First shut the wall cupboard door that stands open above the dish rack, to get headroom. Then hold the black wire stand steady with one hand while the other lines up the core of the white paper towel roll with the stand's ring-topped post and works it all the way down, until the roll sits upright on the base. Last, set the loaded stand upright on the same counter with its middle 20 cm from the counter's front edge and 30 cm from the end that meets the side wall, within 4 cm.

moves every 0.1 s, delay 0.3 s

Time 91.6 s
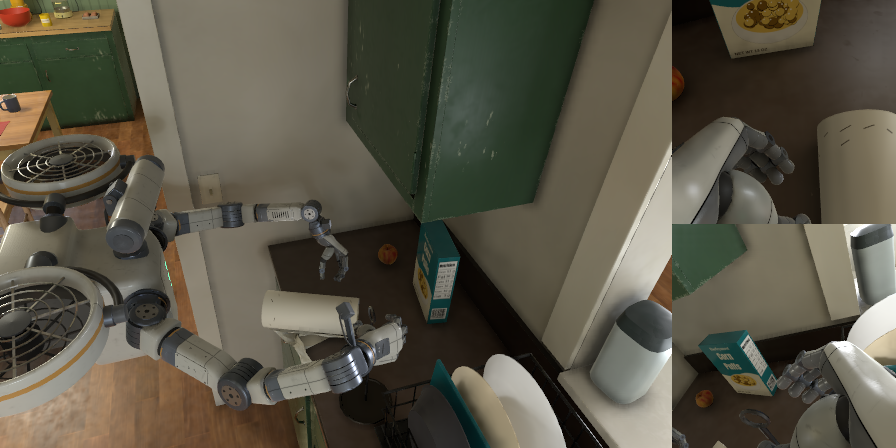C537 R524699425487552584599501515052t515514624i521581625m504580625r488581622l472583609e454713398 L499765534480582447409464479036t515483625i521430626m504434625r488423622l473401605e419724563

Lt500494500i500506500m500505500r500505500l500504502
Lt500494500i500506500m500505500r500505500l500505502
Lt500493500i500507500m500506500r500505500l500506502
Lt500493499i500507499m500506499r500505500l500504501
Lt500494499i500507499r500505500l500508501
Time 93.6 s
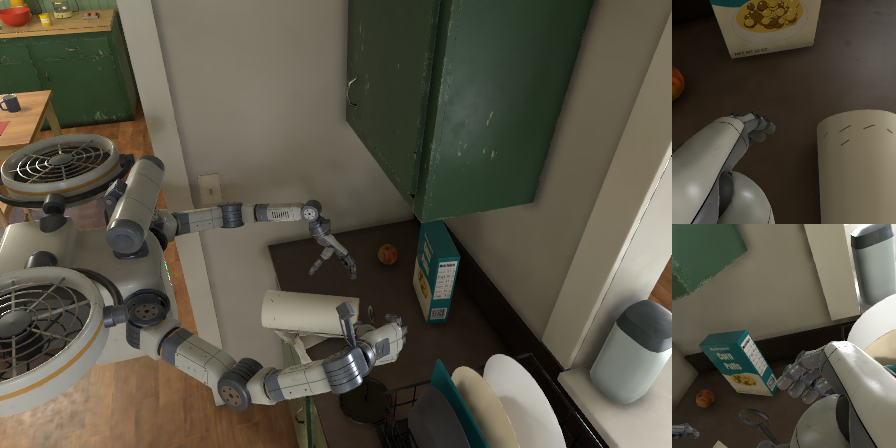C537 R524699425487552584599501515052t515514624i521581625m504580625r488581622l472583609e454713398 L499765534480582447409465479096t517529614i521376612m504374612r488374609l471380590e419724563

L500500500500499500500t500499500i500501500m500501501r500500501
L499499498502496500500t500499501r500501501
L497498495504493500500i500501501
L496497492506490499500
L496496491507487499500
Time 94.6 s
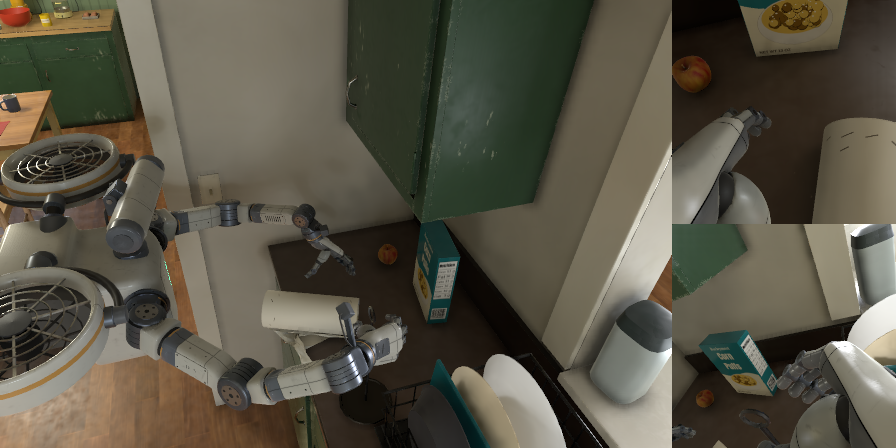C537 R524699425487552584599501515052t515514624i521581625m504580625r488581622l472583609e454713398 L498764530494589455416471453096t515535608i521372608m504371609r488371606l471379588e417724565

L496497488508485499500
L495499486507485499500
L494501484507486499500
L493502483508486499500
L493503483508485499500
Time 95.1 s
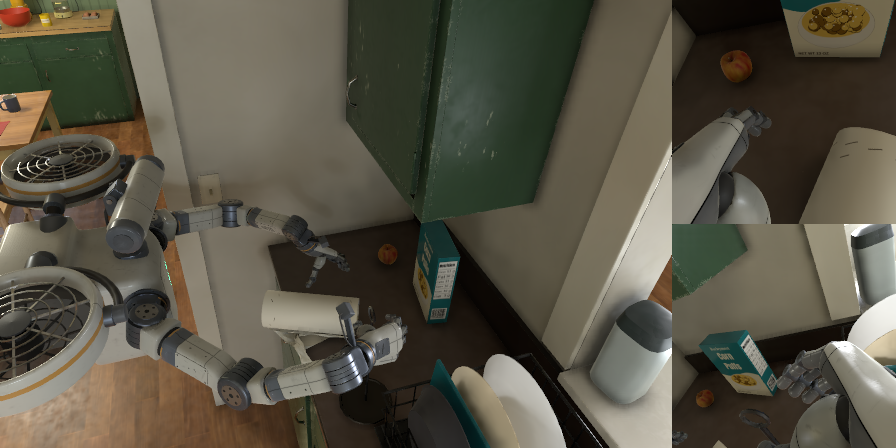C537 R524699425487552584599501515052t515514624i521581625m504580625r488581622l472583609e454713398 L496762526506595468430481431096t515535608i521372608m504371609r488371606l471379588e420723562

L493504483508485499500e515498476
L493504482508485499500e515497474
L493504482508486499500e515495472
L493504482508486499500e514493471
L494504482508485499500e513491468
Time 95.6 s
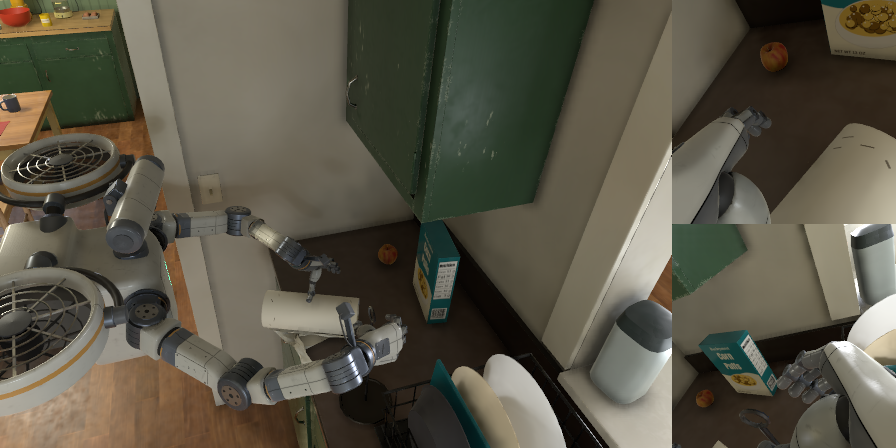C537 R524699425487552584599501515052t515514624i521581625m504580625r488581622l472583609e454713398 L493763517516598487454496411096t515535608i521372608m504371609r488371606l471379588e428723549

L494504483508486500500e511492467
L494504485507487500500e509491469
L495507488505489499500e506492475
L499512494503494499500e503497484
L502518498502498500500
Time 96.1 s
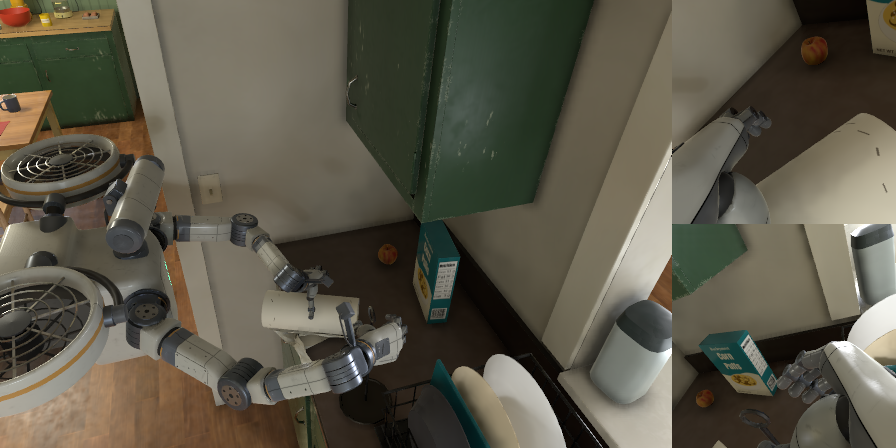C537 R524699425487552584599501515052t515514624i521581625m504580625r488581622l472583609e454713398 L489765508519598507480511403096t515535608i521372608m504371609r488371606l471379588e435719532

L504521501
L504521503
L504521503
L504521503
L504519502
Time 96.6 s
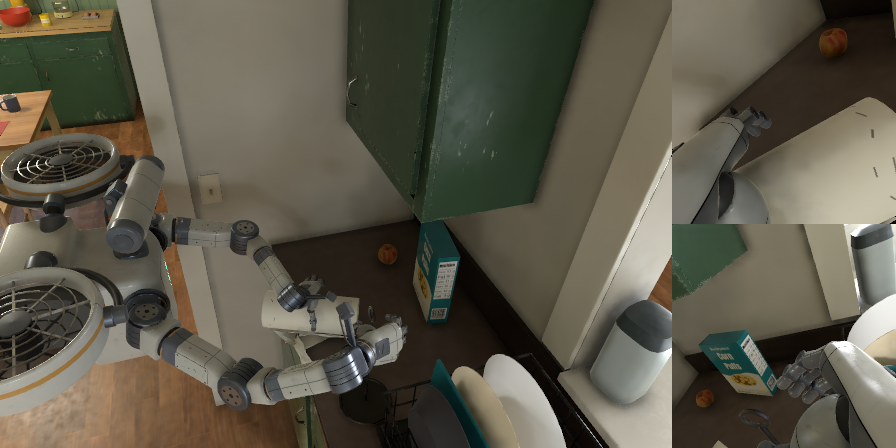C537 R524699425487552584599501515052t515514624i521581625m504580625r488581622l472583609e454713398 L489772506519597513488516402096t515535608i521372608m504371609r488371606l471379588e435720527

L503516502
L502509501l499499498
L501507499l499498498
hold
Ll499498498
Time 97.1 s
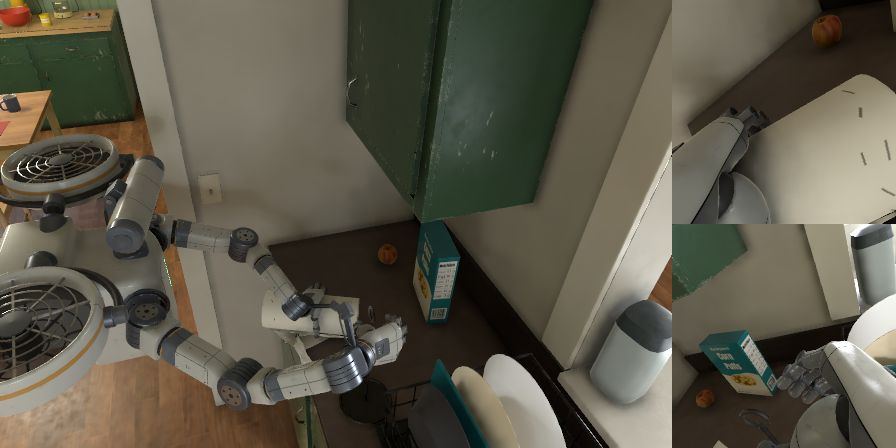C537 R523699425487552584599500515052t515514624i521581625m504580625r488581622l472583609e454713398 L491781508519597514488517402096t515535608i521372608m504371609r488371606l470377586e434725524

Lt500499501i500503502m500502502r500502502
L500502499t500496504i500505504m500505504r500505504l500501501
L500500500i500505504m500505504r500505504
L501499500t500496504i500504504m500505504r500505504
Li500504504m500505504r500505504
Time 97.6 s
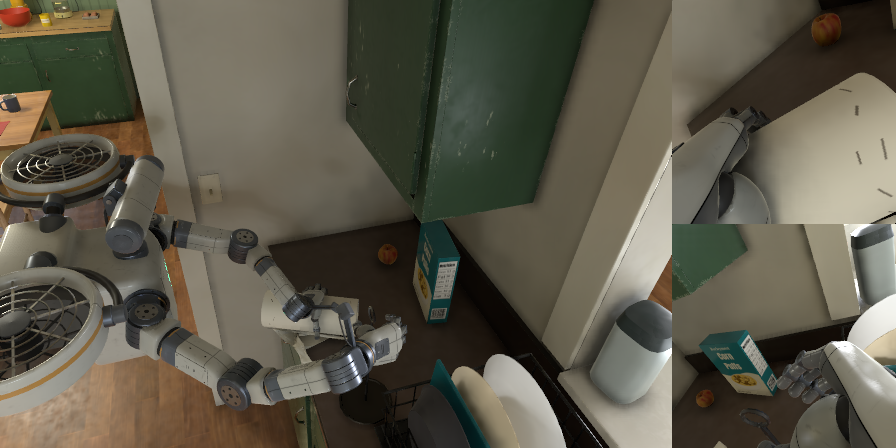C537 R524699425487552584599501515052t515514624i521581625m504580625r488581622l472583609e454713398 L491782508518597514488517402096t515534608i521373609m504372610r488372607l469374582e434725524

Lt500498502i500505504m500505504r500505504
Lt500502499i500507505m500505504r500505504
Lt500504497i500507505m500505504r500505504
Li500506504m500505504r500505503
Li500501500m500506503r500506504
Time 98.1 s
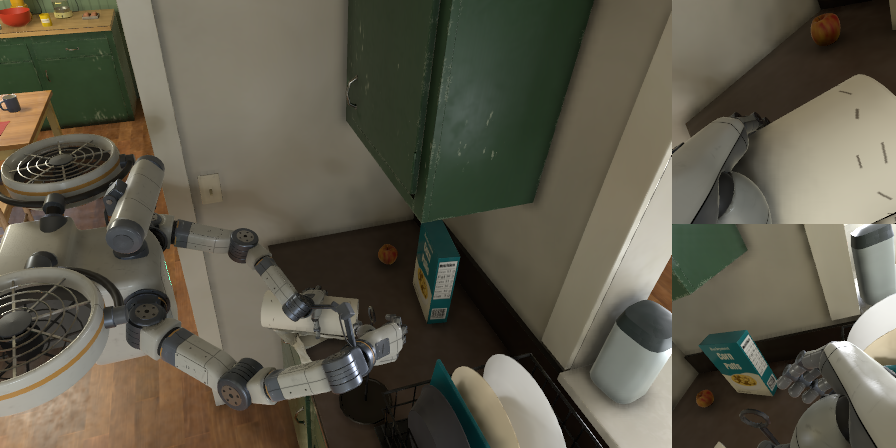C537 R524699425487552584599501515052t515514624i521581625m504580625r488581622l472583609e454713398 L492782508519597513488516402096t515529613i521380616m504380617r488380613l469375583e434725525

Lm500506503r500506503
Lm500506503r500503502
Lm500505503r500500499
Lm500505503
Lm500505502
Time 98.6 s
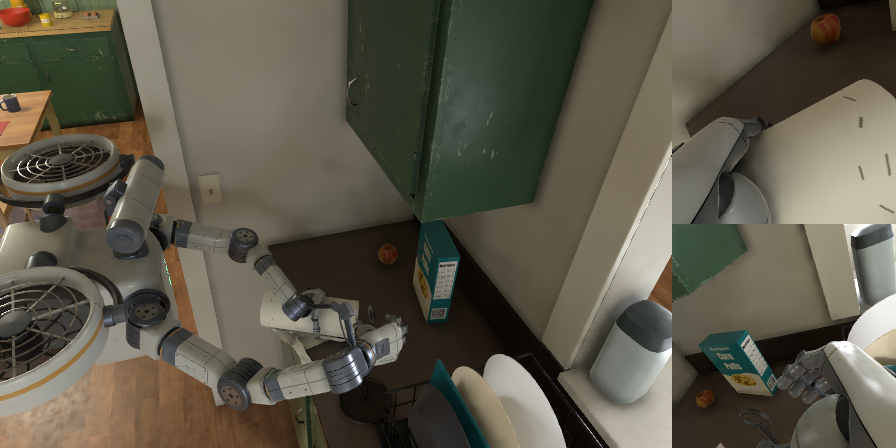C537 R524699425487552584599501515052t515514624i521581625m504580625r488581622l472583609e454713398 L492782508519597513487516402096t515533610i521384618m504388622r488386618l469375583e434725525

Lt500497502i500501501m500501500r500499500
Lt500488507i499507503m500504500r499500500
Lt500478511i499513504m500507500r500502501l500500501
Lt500474511i499516505m500511501r500504501
Lt500479508m500512501
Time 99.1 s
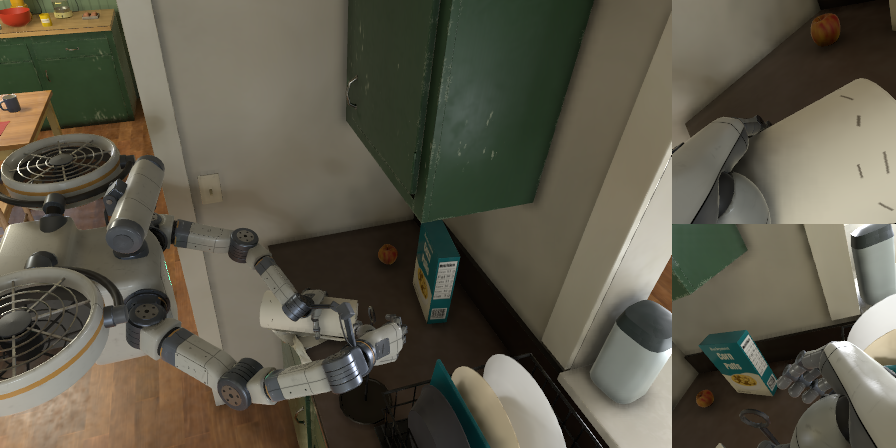C537 R524699425487552584599501515052t515514624i521581625m504580625r488581622l472583609e454713398 L492782508519597513488516402096t516531612i521385619m504393625r488386617l469375583e434725525

Li500514505m500515501l501502503
Lt500486504i500514505m500515501l500503503
Lt499486504i500515505m500514501l500503504
Lt498484504i499516505m500514500l500500501
Lt498482504i499517505m500514500
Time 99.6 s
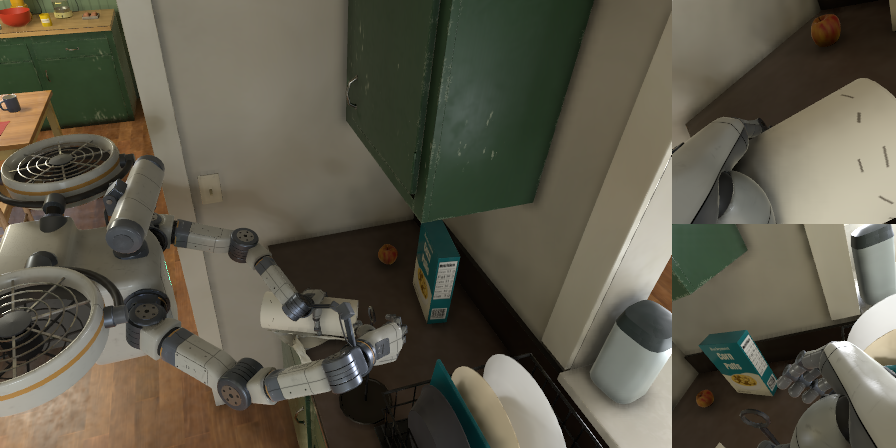C537 R524699425487552584599501515052t515514624i521581625m504580625r488581622l472583609e454713398 L492782508519597514488516402096t516514620i521393622m504398626r488390618l470377585e434725525

Lt498481503i499518505m500514499l501501501
Ll501502502
hold
Li500518504m500511500l501502502
Ll500502502
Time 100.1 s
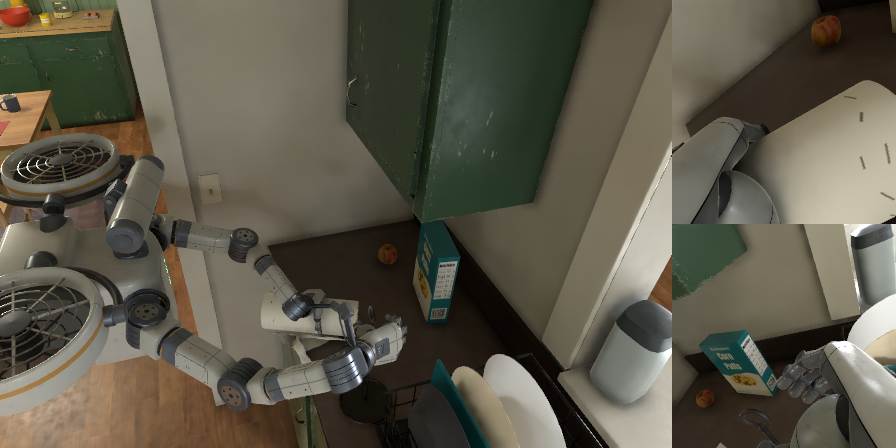C537 R524699425487552584599501515052t515514624i521581625m504580625r488581622l472583609e454713398 L492781508520597514488516402095t516511622i521396625m504404626r488390618l471380590e434725525

hold
Lt498485502l500502502
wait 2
R502505506501499500500 L499497506497503501500l500501501
R503510511 L498492513496507502500
R503512514501498500500 L498491521495511502500
R503512513 L498494526493514502500l500501501
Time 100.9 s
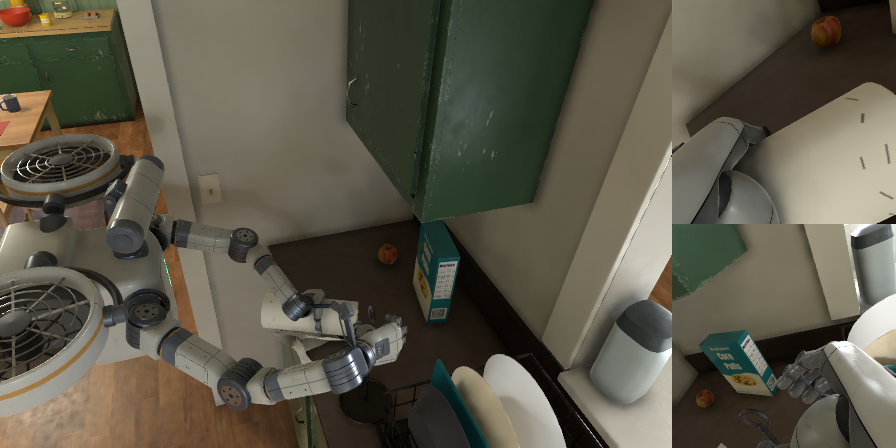C537 R524700426487552584599500516052t515514624i521581625m504580625r488581622l472583609e454713398 L492781508520597513487516402093t515510622i522398625m504406627r488390618l472385594e434725525

R502510512501499500500 L498496528492515502500t500480503i499518503m500512499
R501509511 L498497528493515502500
R499507510 L497498529493516503500t497478503l500501501
R498506509 L497499530493516503500
R498505510 L497500531494517504500t486479502i503518503m501509499l500502501
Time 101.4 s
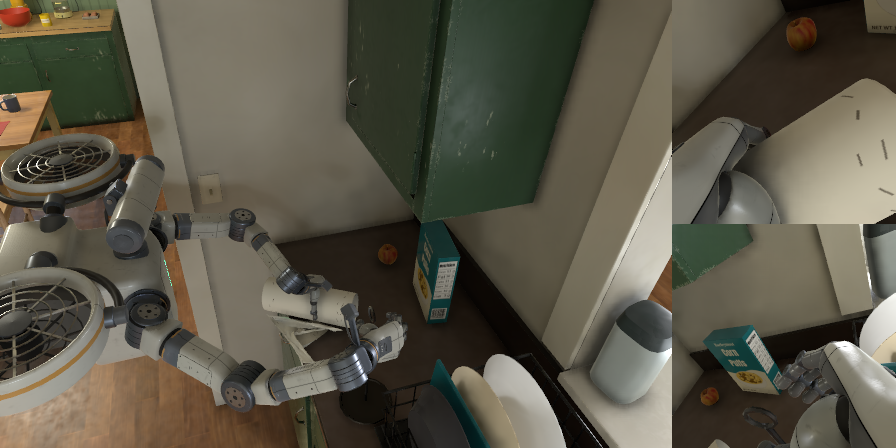C537 R525706433484550585598500518052t515514624i521581625m504580625r488581622l472583609e455719401 L491779521517598495462502407091t521510623i520400626m504408627r488390618l472386595e428721550

R498504510 L497502530495518504500
R498505509 L497503530496519504500t479478502i505519503m502507499
R498504508 L496504530497520504500t475478502l500502502e479493523
R499503506 L496505532497520505500t470477502i506519503l500503502
L497506534497521504500t467476503i508519504l500502502
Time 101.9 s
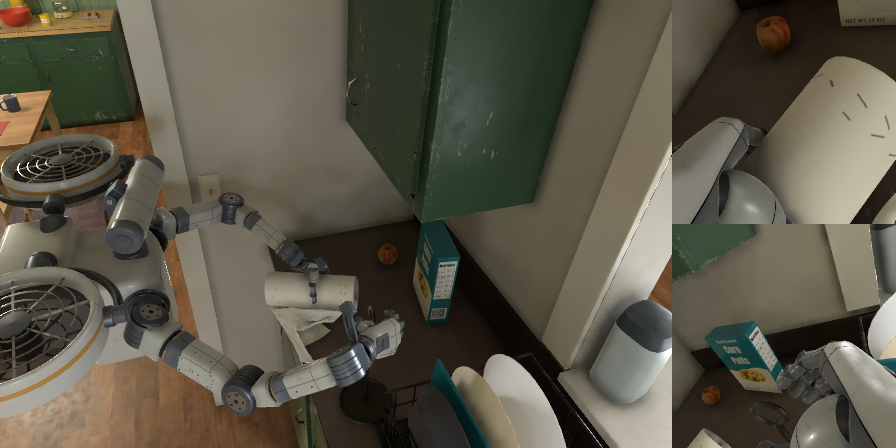C537 R524709438484550585598500518052t515514624i521581625m504580625r488581622l472583609e454724402 L490777534507598479440487421088t538509622i517400626m503411627r488390618l472389597e417719567

L497507534497522503500t464476503i509518504m502506500l500501501
R500499502 L496507535498523503500t475472505i503517503m500505498l500502501
L497506537499524503500i503517503l500505503
L498507537499524502500t467472508
L498510535499523502500
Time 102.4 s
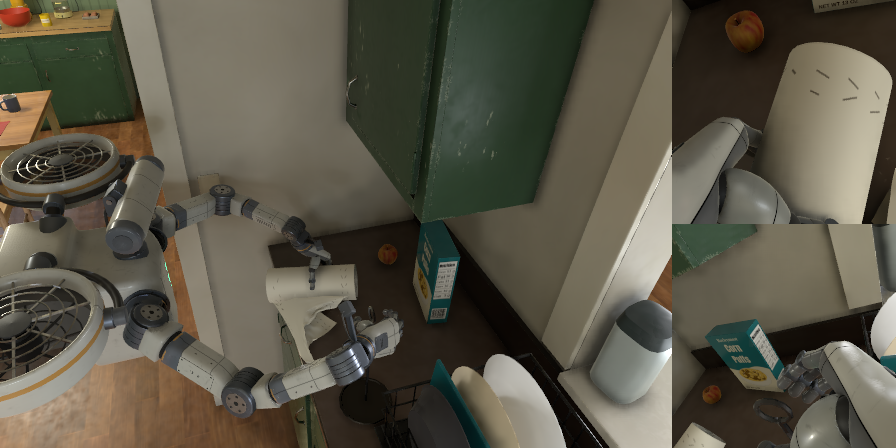C537 R524710439484550585598500518052t515514624i521581625m504580625r488581622l472583609e454725402 L488778545491595469425473440088t553510618i518400626m505414627r488390618l472391599e411717572

L497513533499522502500
L497513528500519501500t461481510i505504501m500498500r500499500l500499500
L496513525500515501500t458473514i505510498m500506499
R501500504500500500500 L495512521501510500500t456471515i504509497
Lt456468515i503508497m500507499r500501501l500502501
